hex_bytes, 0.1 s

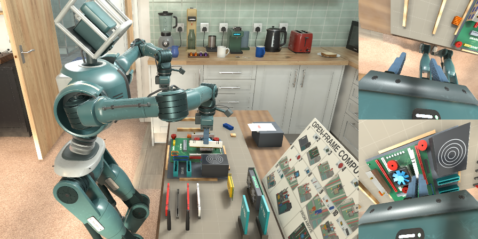R 107 576 1035, 1 100 0, -9 0 -100, 5. L -69 515 1347, 1 100 0, -2 0 -100, 62. Base. Camera 683, 0 42 91, 100 0 0

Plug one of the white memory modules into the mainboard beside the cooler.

8087EF85F80580F7B3FFC8057FE8088008008006FC800800800
